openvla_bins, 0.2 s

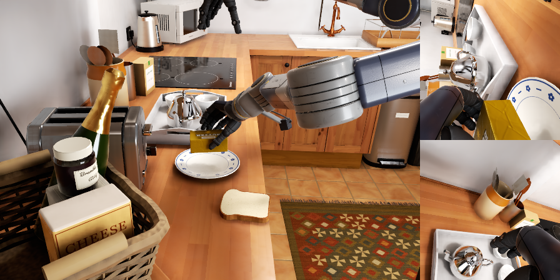R 24 -300 984, -2 91 41, -80 -26 54, 96, tips 15 -12 123, 21 106 124, 4 106 125, -13 107 122, -28 104 102. L 6 -4 997, -62 71 33, 5 46 -89, 57, tips 16 -13 125, 21 -85 126, 4 -85 125, -12 -85 122, -27 -82 109. Camera 519, 1 -90 -43

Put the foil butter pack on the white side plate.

128 128 128 128 128 128 255 128 128 128 128 128 128 128 128 128 128 128 128 128 128 128 127 141 139 129 131 129 112 128 128 128 128 128 128 128 128 128 128 128 128 128 128 128
